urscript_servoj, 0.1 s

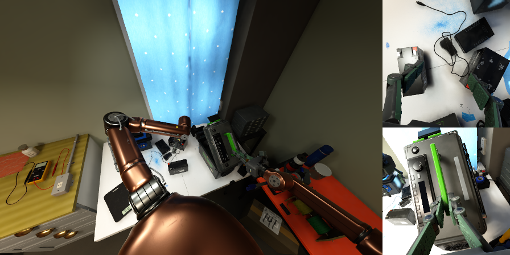R joints 84 40 -92 96 -64 6 -30, 546 193 325, 22 87 -44, 97 -25 0, 11. L joints 3 96 -19 127 80 -89 -11, 338 557 201, -19 23 -96, 76 65 0, 99. Torso joints 450. Camera 62 61 1010, 44 51 -74, 75 -66 0
servoj([1.4737, 0.6979, -1.6137, 1.6669, -1.1138, 0.0968, -0.5155]) # right
rq_move(235) # right
servoj([0.0469, 1.6731, -0.3291, 2.2174, 1.3943, -1.5475, -0.1909]) # left
rq_move(73) # left
set_torso([0.450])

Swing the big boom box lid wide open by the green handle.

servoj([1.1201, 0.7216, -1.3146, 1.7110, -1.1361, 0.1413, -0.7850]) # right
rq_move(255) # right
servoj([0.0467, 1.6355, -0.3456, 2.2858, 1.4059, -1.5822, 0.0297]) # left
